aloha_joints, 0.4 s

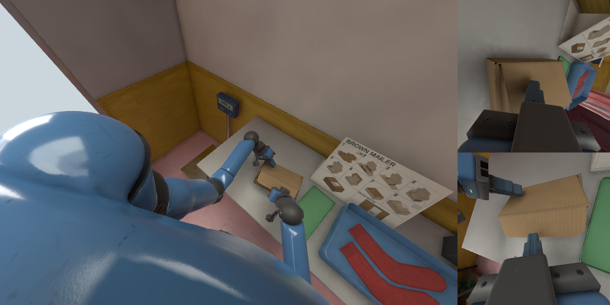R joints -31 -13 123 -5 -69 27, 439 -18 148, 60 27 -76, 15 -96 -23, 0. L joints -3 21 77 40 -86 1, 591 45 116, 13 -65 -75, -11 -76 64, 0. Torso joints 722. Base. Camera 92 37 856, 49 29 -82, 51 -86 0
[-0.056, 0.363, 1.336, 0.694, -1.502, 0.011, 0.00, -0.542, -0.230, 2.148, -0.081, -1.209, 0.470, 0.00, 0.722, 0.000, 0.000, 0.000]

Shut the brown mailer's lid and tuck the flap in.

[-0.058, 0.363, 1.329, 0.688, -1.496, 0.008, 0.00, -0.538, -0.119, 2.001, 0.016, -1.270, 0.451, 0.00, 0.721, 0.000, 0.000, 0.000]
